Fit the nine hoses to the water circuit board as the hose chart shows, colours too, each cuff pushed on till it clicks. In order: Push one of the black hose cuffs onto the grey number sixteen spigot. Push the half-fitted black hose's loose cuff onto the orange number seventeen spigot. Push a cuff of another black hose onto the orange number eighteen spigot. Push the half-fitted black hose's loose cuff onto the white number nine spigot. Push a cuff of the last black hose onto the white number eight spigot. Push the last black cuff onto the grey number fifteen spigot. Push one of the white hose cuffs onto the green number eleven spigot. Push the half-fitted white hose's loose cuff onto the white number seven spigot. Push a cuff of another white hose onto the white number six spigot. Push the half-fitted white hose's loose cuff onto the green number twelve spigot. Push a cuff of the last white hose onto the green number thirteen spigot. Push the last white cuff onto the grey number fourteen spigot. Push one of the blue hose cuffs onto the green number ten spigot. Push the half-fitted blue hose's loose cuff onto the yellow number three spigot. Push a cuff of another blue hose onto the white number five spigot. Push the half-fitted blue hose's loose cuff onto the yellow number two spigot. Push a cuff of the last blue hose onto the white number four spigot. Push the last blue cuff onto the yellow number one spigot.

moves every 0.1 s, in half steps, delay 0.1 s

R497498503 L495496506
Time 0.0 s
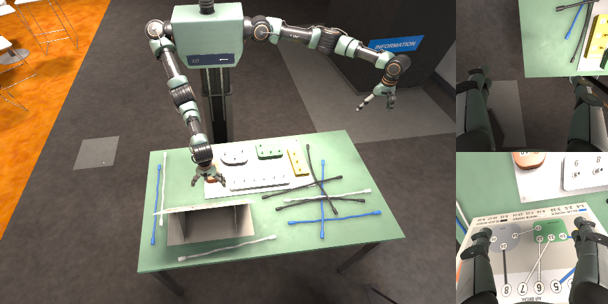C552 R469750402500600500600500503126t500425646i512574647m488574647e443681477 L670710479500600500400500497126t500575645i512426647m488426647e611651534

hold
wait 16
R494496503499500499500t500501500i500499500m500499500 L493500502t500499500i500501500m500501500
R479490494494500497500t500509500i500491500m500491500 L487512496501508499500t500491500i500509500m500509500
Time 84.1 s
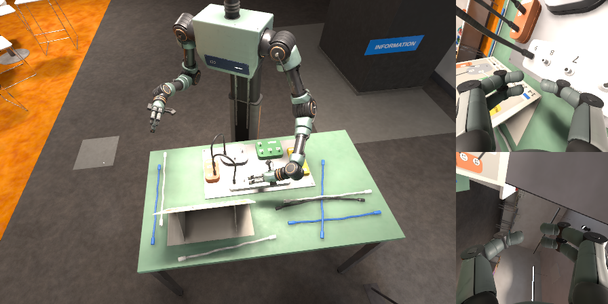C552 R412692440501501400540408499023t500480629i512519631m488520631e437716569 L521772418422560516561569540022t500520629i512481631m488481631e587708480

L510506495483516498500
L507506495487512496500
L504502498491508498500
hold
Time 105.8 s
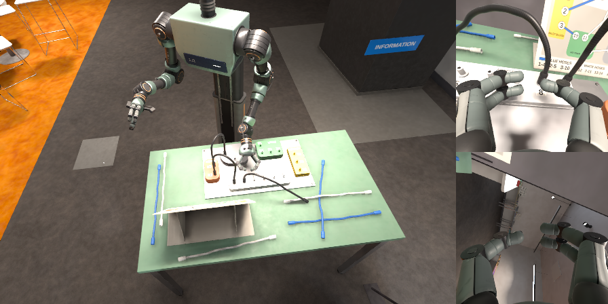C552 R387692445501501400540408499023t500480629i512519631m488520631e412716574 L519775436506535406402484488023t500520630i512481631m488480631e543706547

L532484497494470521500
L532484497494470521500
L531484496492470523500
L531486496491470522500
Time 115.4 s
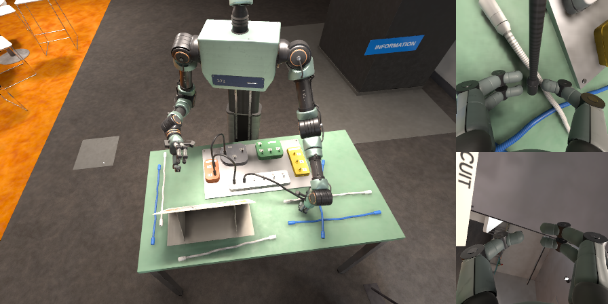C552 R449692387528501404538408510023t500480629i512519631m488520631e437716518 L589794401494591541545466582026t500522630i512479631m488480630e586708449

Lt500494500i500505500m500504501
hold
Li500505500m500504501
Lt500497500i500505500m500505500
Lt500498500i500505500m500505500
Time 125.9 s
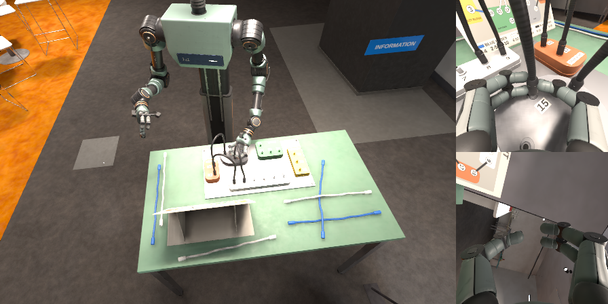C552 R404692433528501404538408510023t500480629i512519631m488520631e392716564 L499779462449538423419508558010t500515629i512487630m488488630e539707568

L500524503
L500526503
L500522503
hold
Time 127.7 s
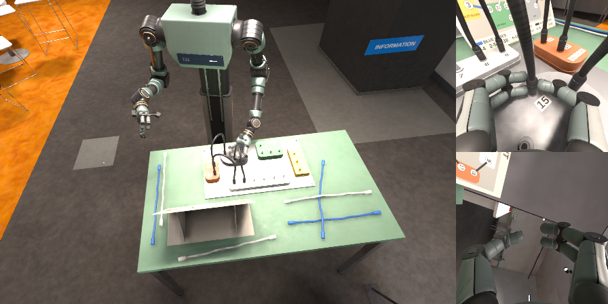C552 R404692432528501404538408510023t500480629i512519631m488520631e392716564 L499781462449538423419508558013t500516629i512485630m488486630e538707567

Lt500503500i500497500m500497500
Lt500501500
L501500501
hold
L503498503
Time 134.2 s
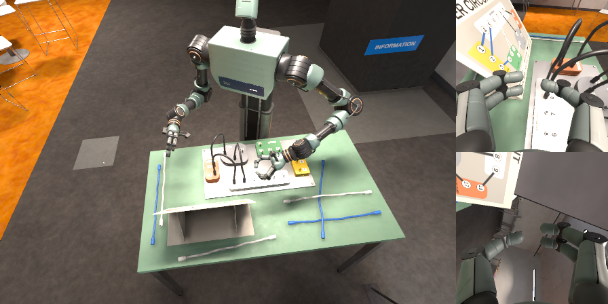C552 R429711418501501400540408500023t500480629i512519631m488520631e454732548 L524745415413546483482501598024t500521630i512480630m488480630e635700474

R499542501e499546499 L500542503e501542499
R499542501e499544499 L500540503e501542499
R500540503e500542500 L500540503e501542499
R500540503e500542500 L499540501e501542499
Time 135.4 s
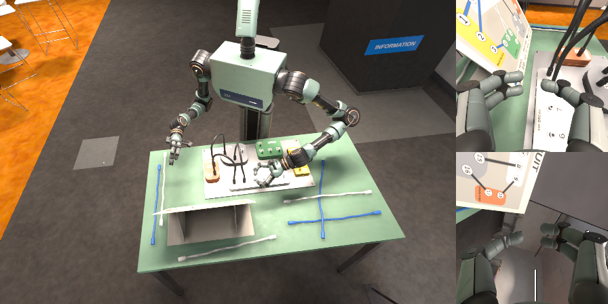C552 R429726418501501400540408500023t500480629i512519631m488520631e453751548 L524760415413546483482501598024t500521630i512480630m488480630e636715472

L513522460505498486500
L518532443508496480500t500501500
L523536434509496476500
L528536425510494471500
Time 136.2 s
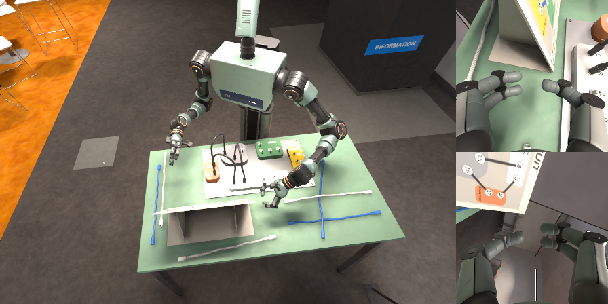C552 R429726418501501400540408499023t500480629i512519631m488520631e453751548 L534774390434573486475496597027t500522629i512478630m488478630e623730462

L531524431511488464500
L530522435511488464500
L527520438510488466500
L522518444510488466500
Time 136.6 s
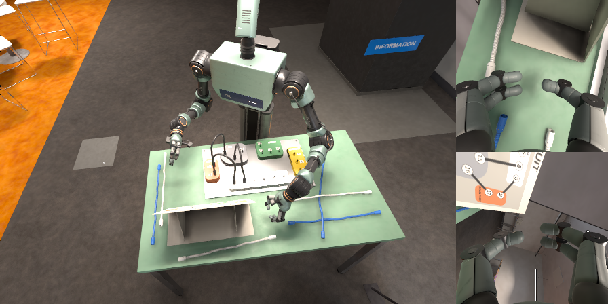C552 R429726418501501400540408499023t500480629i512519631m488520631e453751548 L540780375454588488466495594027t500522629i512478630m488478630e608737452

L516514447513488466500
L511512453513488466500
L504510457513488466500
L500510462513490466500
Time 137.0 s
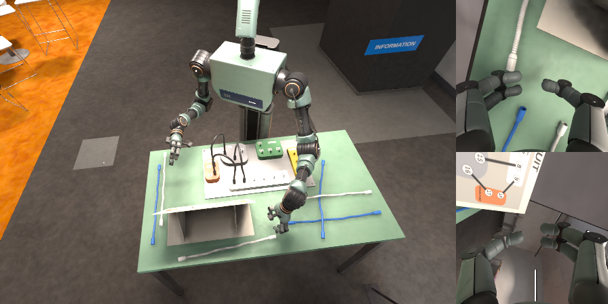C552 R429726418501501400540408499023t500480629i512519631m488520631e453751548 L544783365477597494457495590027t500522629i512478630m488478630e590740442

L493506466513490466500
L489504471513490466500
L486502474510492466500
L486500479509496467500
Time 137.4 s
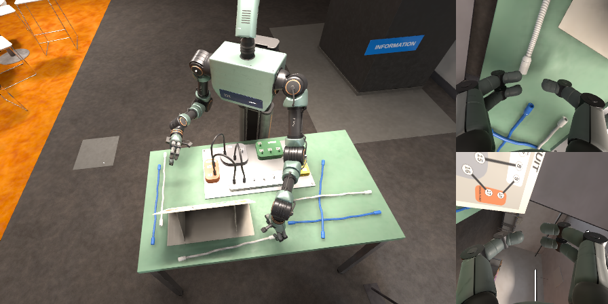C552 R429726418501501400540408499023t500480629i512519631m488520631e453751548 L543785358501600503450498586027t500522629i512478630m488478630e571737432

L487500482506498470500
L490498488503498476500
L493498493501498484500
R501498501 L497498497500498492500
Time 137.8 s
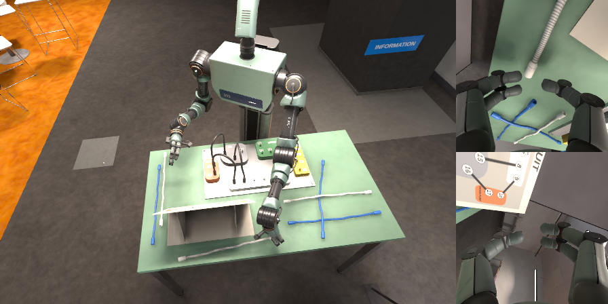C552 R429726418501501400540408499023t500480629i512519631m488520631e453750548 L541785354520598507448504585027t500522629i512478630m488478630e558731425

hold
hold
hold
L504512501499510499500
L506524503499518499500
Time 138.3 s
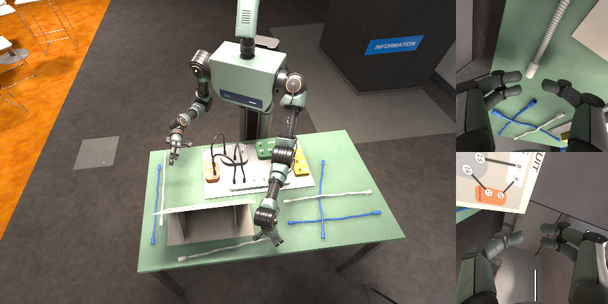C552 R429726418501501400540408500023t500480629i512519631m488520631e453751548 L541785354522597507448505585027t500522629i512478630m488478630e556729424

L507536504499520499500
L506538503499520499500
L506534503499514499500
L504526501
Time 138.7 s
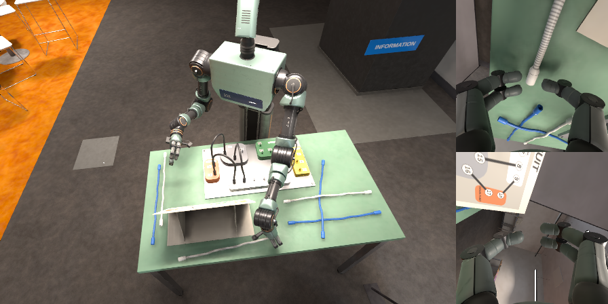C552 R429726418501501400540408500023t500480629i512519631m488520631e453751548 L542792354524597504459506591027t500522629i512478630m488478630e556731426

L503518503
L501512501500500500500
hold
hold
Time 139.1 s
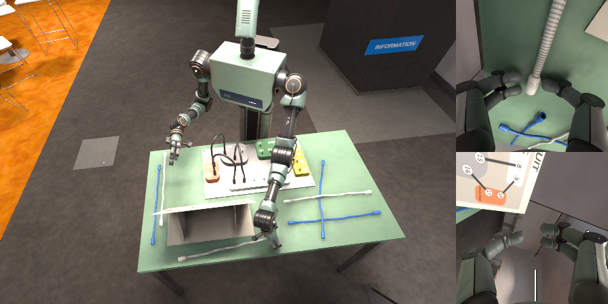C552 R429726418501501400540408500023t500480629i512519631m488520631e453751548 L542797354524597503462507592027t500522629i512478630m488478630e556732427

Li500500501
hold
Lt500495500i500504501m500504500
Li500505500m500505500
Li500505500
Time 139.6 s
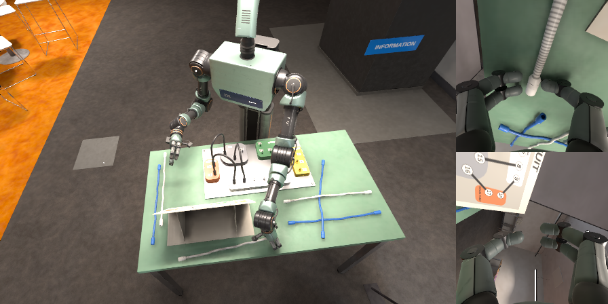C552 R429726418501501400540408500023t500480629i512519631m488520631e453751548 L542797354524597503462507592023t500520629i512480630m488480630e556731426

Lt500497500i500505500m500505500
Li500505500m500505500
Lt500498500
Lt500503500i500504501m500499500
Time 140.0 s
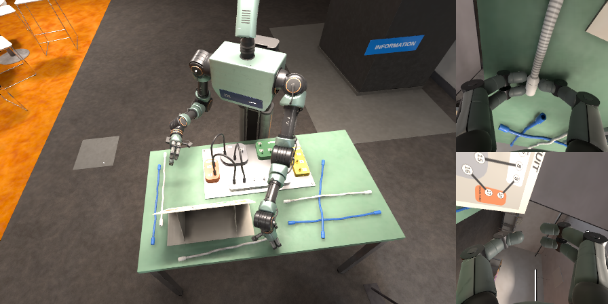C552 R429726418501501400540408500023t500480629i512519631m488520631e453751548 L542797354524597503462507592014t500517630i512486630m488485631e556731426

Lt500501500i500500501m500501500
Lt500494497i500503499m500505498
Lt500488493i500508495m500510495
Lt500484490i500511493m500513493
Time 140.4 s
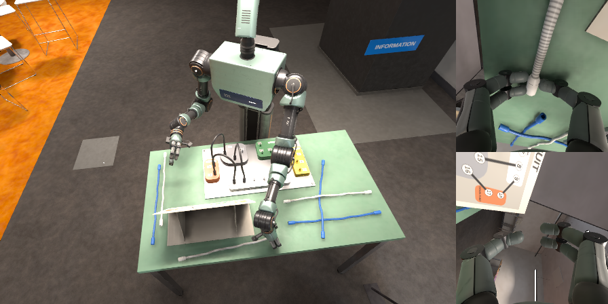C552 R429726418501501400540408500023t500480629i512519631m488520631e453751548 L542797354524597503462507592013t500516629i512487630m488486630e556731426

L500492503t500487492
L499480501t500487493i500512493m500513493
L497462500i500513494
L497450500t500490496i500510495m500510495
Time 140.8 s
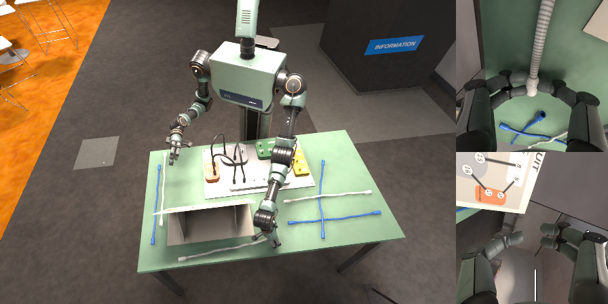C552 R429726418501501400540408500023t500480629i512519631m488520631e453751548 L542795354524597503462507592010t500515628i512487630m488487630e556732427

R500498503 L497448500t500492497i500509496m500508496
L497458503
L499474501t500491496i500509495
hold
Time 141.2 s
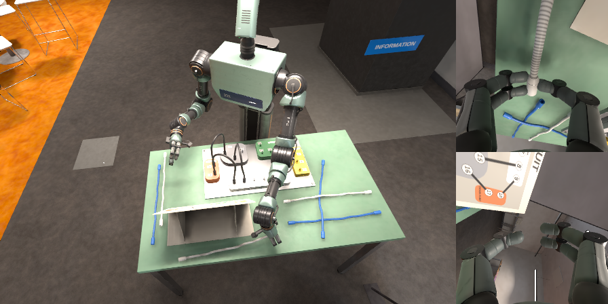C552 R429726418501501400540408500023t500480629i512519631m488520631e453751548 L541786354524597503462507592011t500515629i512488630m488487630e556732426

L501498501
hold
L504498504501500501500
L523502510505500507500
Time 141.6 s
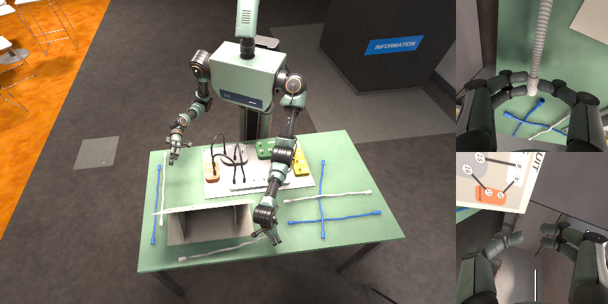C552 R429726418501501400540408499023t500480629i512519631m488520631e453751548 L541785353524597503462507592011t500515629i512488630m488487630e556731426

L546504518508502512500
L569506526512506517500t500490495i500510494m500509495
L579502532514508521500t500491496i500509495
L588500540516512523500t500490495i500510494
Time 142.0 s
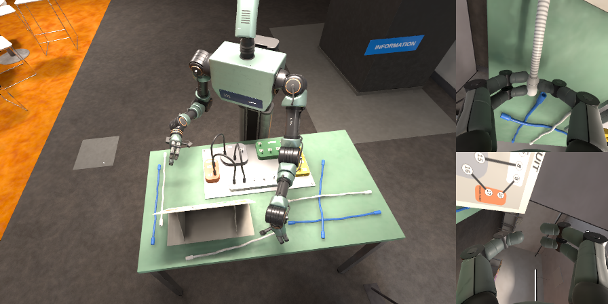C552 R429726418501501400540408500023t500480629i512519631m488520631e453750548 L551786357516598509464497593011t500515629i512488630m488487630e565734427

L592496547517516526500t500491496i500509495
L594492551517520526500t500490495i500511494m500510495
L594488554517522526500t500488494i500512493m500511494
L590482556518522528500t500487492i500513492m500512493
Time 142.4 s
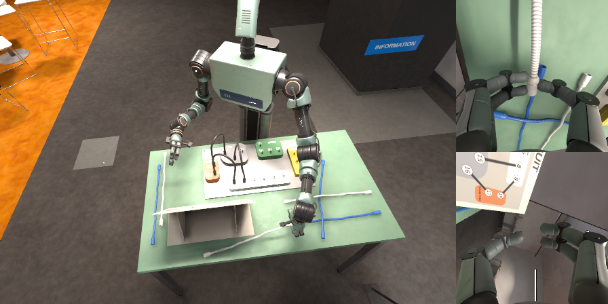C552 R429726418501501400540408500023t500480629i512519631m488520631e453750548 L569786367500598519478482596010t500515629i512488630m488487630e588734432

L590476556518520528500
L586468555515520528500t500486492i500514492m500513493
L583462552514518529500t500486493
L572456542511514529500
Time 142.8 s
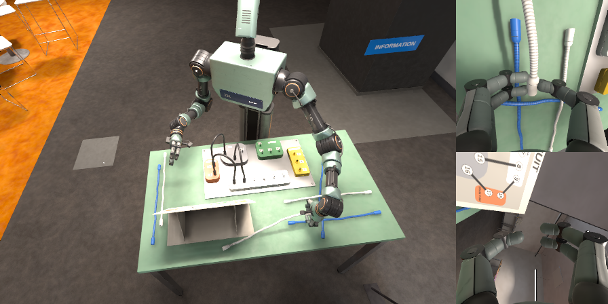C552 R429726418501501400540408500023t500480629i512519631m488520631e453751548 L587781378486594531497468595010t500515628i512488630m488487630e611726437

L565454533508508527500
L550456522504506522500t500488493i500513492m500512493
L533464514504502517500t500491496i500511494m500510495
L516478506502500510500
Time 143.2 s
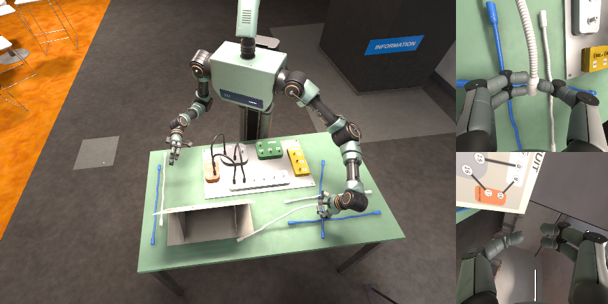C552 R429726418501501400540408500023t500480629i512519631m488520631e453751548 L599772383472589536509465593010t500515629i512488630m488487630e626713440

hold
L500498503t500490495
hold
hold
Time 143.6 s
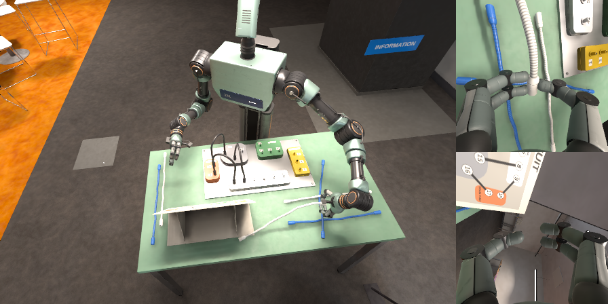C552 R429726418501501400540408499023t500480629i512519631m488520631e453751548 L601771384469588537509464593010t500515629i512488630m488488631e629710440

hold
L499498504
hold
L499496504
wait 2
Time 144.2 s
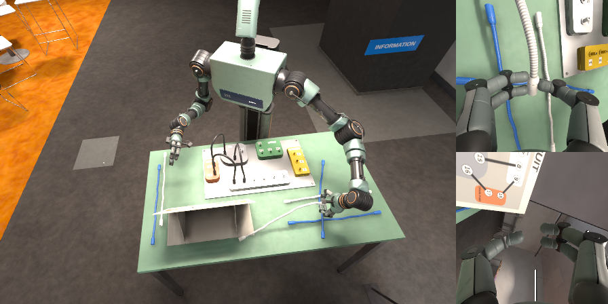C552 R429726418501501400540408499023t500480629i512519631m488520631e453751548 L601771384469588537509464593010t500515629i512488630m488488631e629710441

L500498503
B496500500
B485502500
B469504500
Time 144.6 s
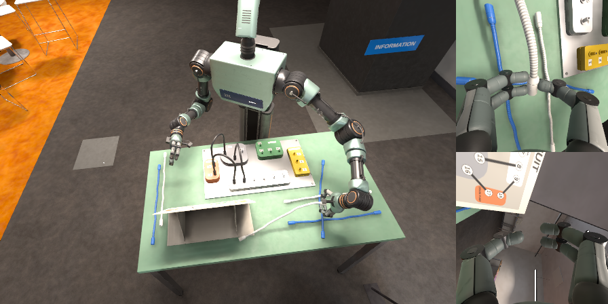C552 R429726418501501400540408499023t500480629i512519631m488520631e453751548 L601771384469588537509464593010t500515629i512488630m488488631e629709441

B454505499
B444506499
B440507499
B443507499
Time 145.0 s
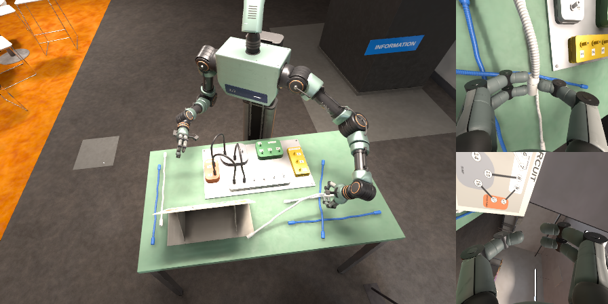C552 R438726432501501400540408499023t500480629i512519631m488520631e462750563 L609771398470588537509464593010t500515629i512488630m488488631e638708455

B451506499
B464504500
B482502500
hold
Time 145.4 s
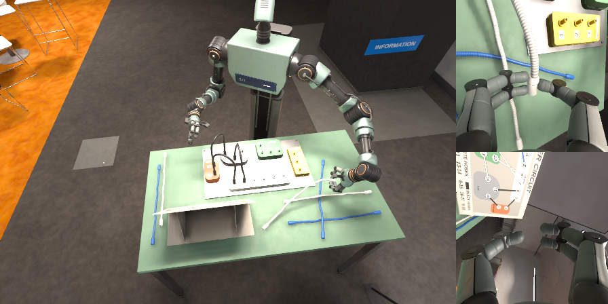C552 R449725451501501400540408500023t500480629i512519631m488520631e473751579 L621770416469588537510464593010t500515629i512488630m488488631e648710472

hold
hold
L500498503500502500500
hold
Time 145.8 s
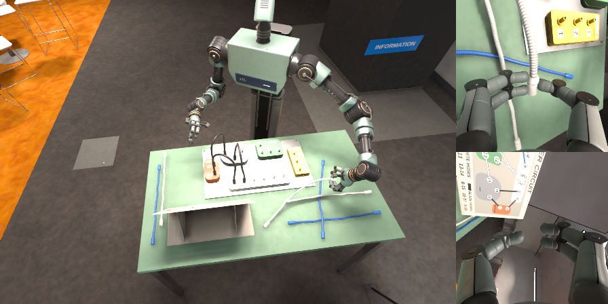C552 R449727450501501400540408499023t500480629i512519631m488520631e474751580 L620771416470588537510464593010t500515629i512488630m488488631e649710473

hold
hold
hold
hold
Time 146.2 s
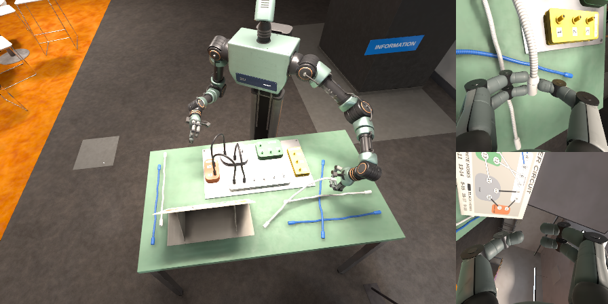C552 R450726451501501400540408499023t500480629i512519631m488520631e474751581 L621771417470588537510464593010t500515629i512488630m488488631e649710473

hold
hold
hold
L488502522505502507500
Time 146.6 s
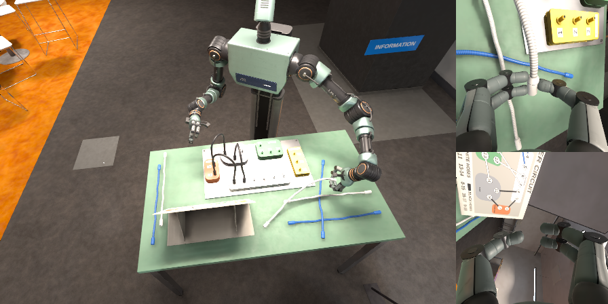C552 R449726451501501400540408499023t500480629i512519631m488520631e474751581 L621771416470588537510464593010t500515629i512488630m488488631e649710473

L475506542509506514500
L461510557514508521500
L451508561512508525500
L438506568511506532500
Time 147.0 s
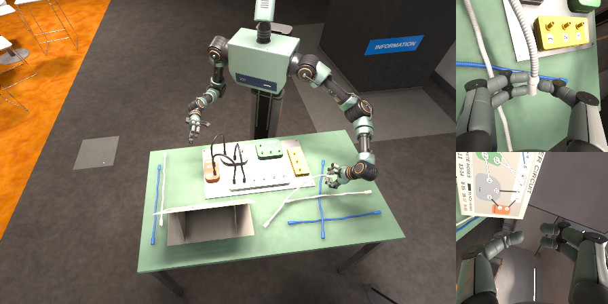C552 R449726451501501400540408499023t500480629i512519631m488520631e474751581 L616772423464583543517460590010t500515629i512488630m488488631e650710475

L425502570510504536500m500510494
L414498567506500541500t500488494i500512493m500511493
L410494562503496541500t500486493i500513492m500513492
L406492558499492540500t500486492i500514492
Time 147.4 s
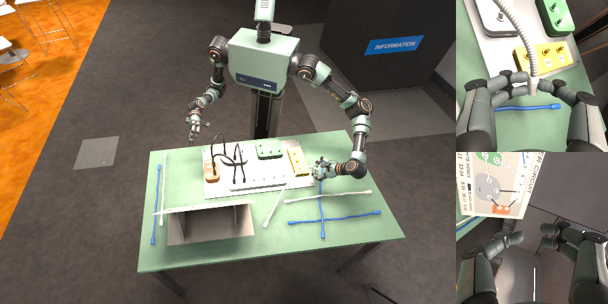C552 R449726451501501400540408499023t500480629i512519631m488520631e474751581 L601773437447569550529460587010t500515629i512488630m488488631e653710481

L406492552497488538500
L406494552493484537500
L409496552492480536500
L413496553489476533500
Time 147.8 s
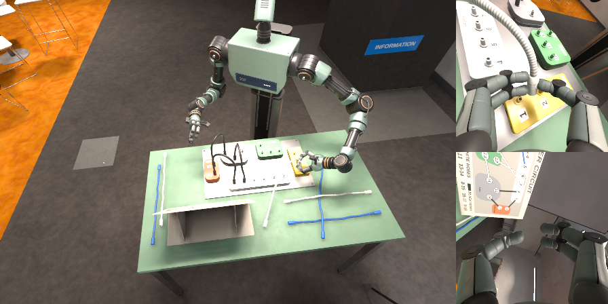C552 R449726451501501400540408499023t500480629i512519631m488520631e474751581 L582772448428553544532469589010t500515629i512488630m488488631e656710488

L416498556488472530500
L426502560487470526500
L432502562487468523500
L443500562487468520500
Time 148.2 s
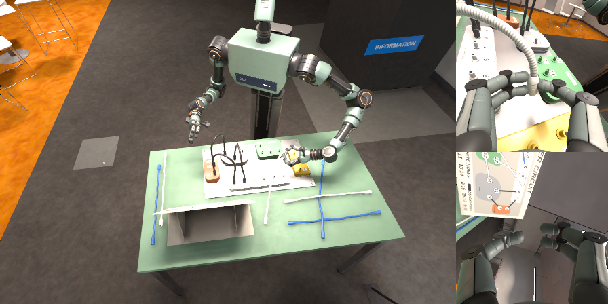C552 R449726451501501400540408499023t500480629i512519631m488520631e474751581 L565772459411538526521482596010t500515629i512488630m488488631e659711499

L449498561487466518500t500487493i500513492m500512492
L458494554486468515500t500489494i500512493m500511493
L468490541489472512500t500491495i500510494m500510494
L477488528492478509500
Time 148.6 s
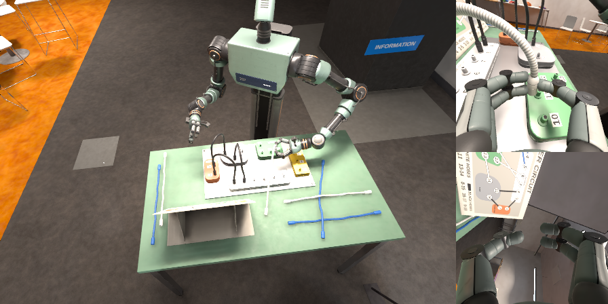C552 R449726451501501400540408499023t500480629i512519631m488520631e474751581 L554771470404528502499492600010t500515629i512488630m488488631e658714517

L482490519495484506500
L491494510
hold
hold
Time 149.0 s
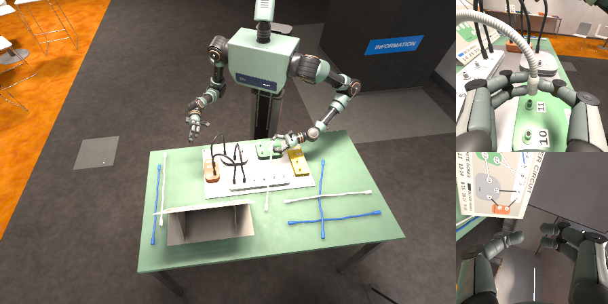C552 R449726451501501400540408499023t500480629i512519631m488520631e474751581 L551769474403523489488496599010t500515630i512488630m488488630e655715528

L500498500
hold
hold
hold
